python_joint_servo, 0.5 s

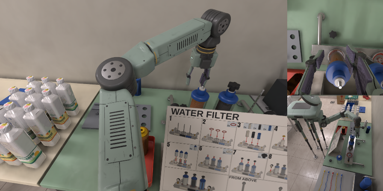R joints -17 111 78 77 78 101 -61, 763 -243 227, 15 -3 -99, -6 -100 2, 53. Torso joints 602. Base. Camera 243 -1 546, 79 -1 -61, -1 -100 0
arm.servo_j([-0.292, 1.944, 1.353, 1.348, 1.366, 1.757, -1.056])
arm.gripper.move(0.053)
torso.move(0.602)
base.move(0.000, 0.000, 0.000)

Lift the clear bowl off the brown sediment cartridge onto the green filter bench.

arm.servo_j([-0.430, 2.004, 1.205, 1.655, 1.375, 1.695, -1.037])
torso.move(0.601)
